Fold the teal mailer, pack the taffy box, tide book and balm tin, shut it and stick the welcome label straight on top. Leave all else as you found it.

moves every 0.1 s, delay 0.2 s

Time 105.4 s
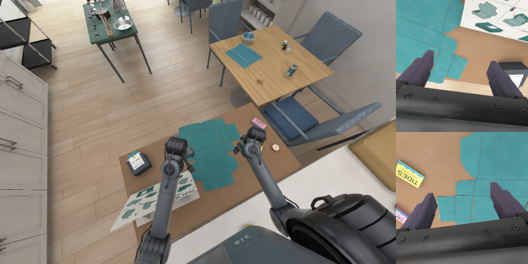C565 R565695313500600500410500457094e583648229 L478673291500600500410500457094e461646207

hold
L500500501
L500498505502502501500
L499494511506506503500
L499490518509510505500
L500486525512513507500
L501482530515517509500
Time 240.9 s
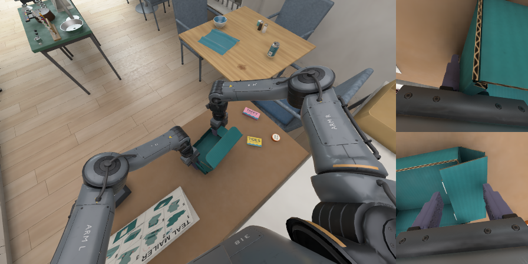C565 R530678337514598487567500575070e577571320 L497696286537585462567504574015e437590262

R506477505500500500460e507484500
R512476510e507477499
R519485517e507482499
R523495523499500500460e505491499
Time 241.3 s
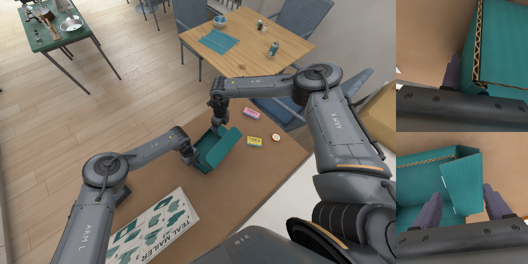C565 R531671339514598488567500574070e579567320 L497696286537585462567504574015e437590262

R524500524500500500460e506498499
R524500525500500500467
R525501524
R525502524
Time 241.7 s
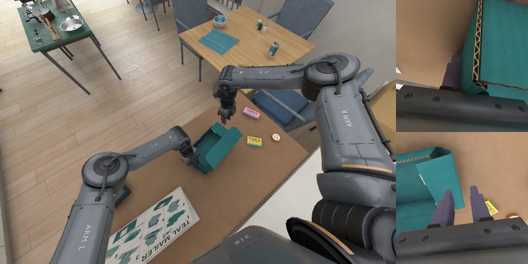C565 R540667349513598487567500574025e582562319 L497696286537585462567504574014e437590262

R524507523
R521513521
R514522513
R507531506
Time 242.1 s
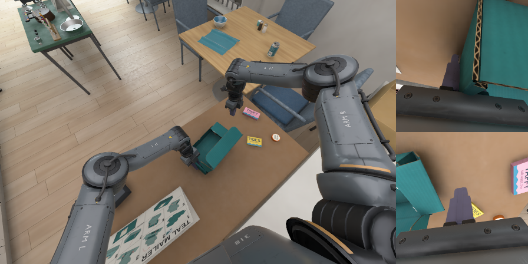C565 R551668360513598487567501574000e582563319 L497696286537585462567504574014e437590262

R502536500
R500535499
R500528499
R499519497e498516497
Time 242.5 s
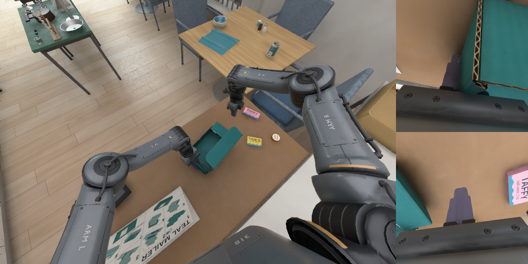C565 R555680364514598486567501574000e577572320 L497696286537585462567504574014e437590262

R491509488
R483503479
R478501474
R478499473500500500512
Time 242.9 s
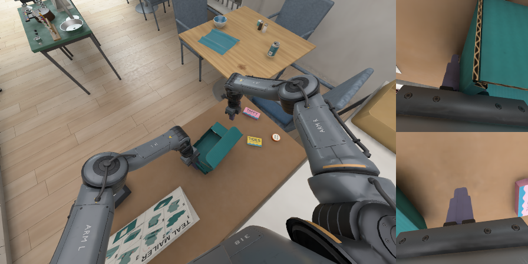C565 R553689362514598487567501574000e575578319 L497696286537585462567504574014e437590262

R484489480
R490479487500500500524
R492478490
R491481488499500500524
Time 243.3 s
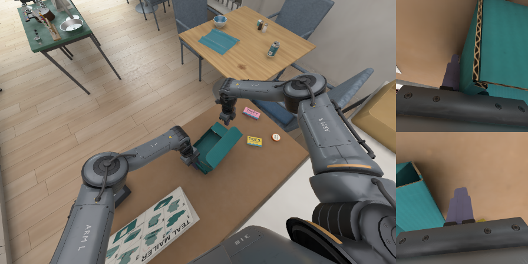C565 R544687352514598487567500574000e578576319 L497696286537585462567504574014e437590262

R490482486
R489482485500500500512
R488485484
R488490484499500500512
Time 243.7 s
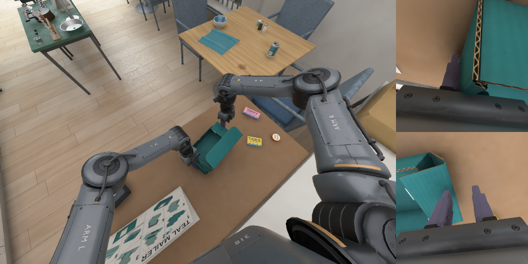C565 R540677348514598487567500574036e581571319 L497696286537585462567504574014e437590262

R488497485
R488505485499500500510
R489513486
R491516488
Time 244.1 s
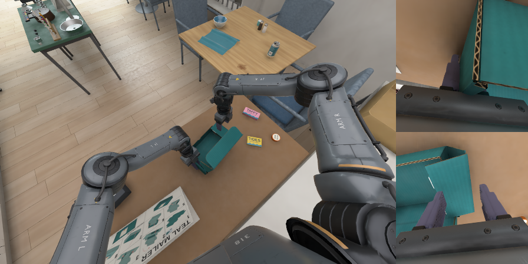C565 R534672342513598487567500574060e581569319 L497696286537585462567504574014e437590262

R495511492
hold
hold
hold
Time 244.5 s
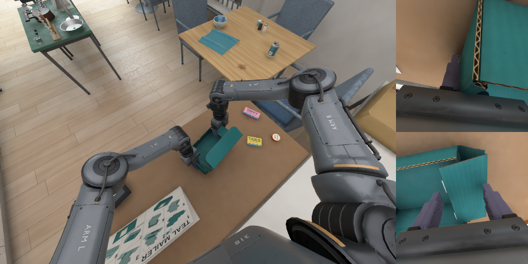C565 R530678337514598487567501574070e578572319 L497696286537585462567504574014e437590262

R503499500497501503500
R505498503495501505497
R506498504494500506500
R505498504493500506500
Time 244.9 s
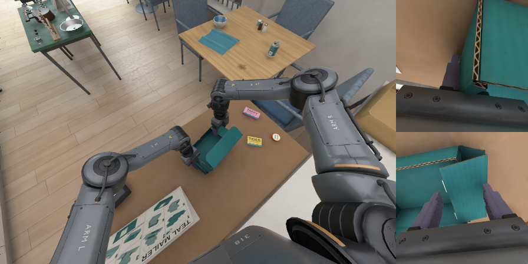C565 R531677338511598484567505574070e579572319 L497696286537585462567504574014e437590262

R505501504493500506500
R505504504494500506500
R506505503494500506500
R505506503493500507500
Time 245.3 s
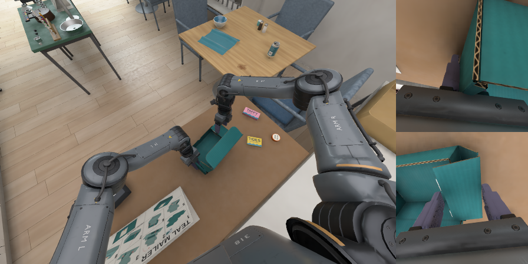C565 R533677340502597474566518573067e582572319 L497696286537585462567504574014e437590262

R502508501494500506500
R499509497496500505495
R496506494
R495501492500500499491
